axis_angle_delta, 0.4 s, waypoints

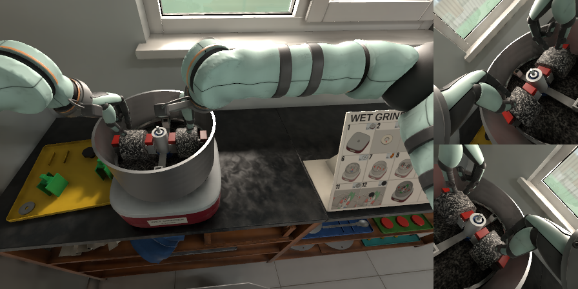R 488 30 254, -3 12 -99, 97 24 0, 4, tips 13 27 105, 13 51 105, 5 37 63. L 489 175 254, -5 -12 -99, -97 24 1, 4, tips 13 -27 105, 13 -51 106, 6 -36 63. Base. Camera 157 -6 561, 65 -7 -75, -8 -100 1

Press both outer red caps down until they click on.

right position: 0.2 0.0 -2.3; gripper: 0.4; thumb: 0.0 -0.1 0.0; index: 0.0 0.0 0.0; middle: 0.0 0.0 0.0
left position: 0.1 -0.2 -2.2; rotation: -0.23 -0.97 0.02 0.5; gripper: 0.4; thumb: 0.0 0.0 0.0; index: 0.0 0.0 -0.1; middle: 0.0 0.0 -0.1
base: -0.1 0.0 0.0
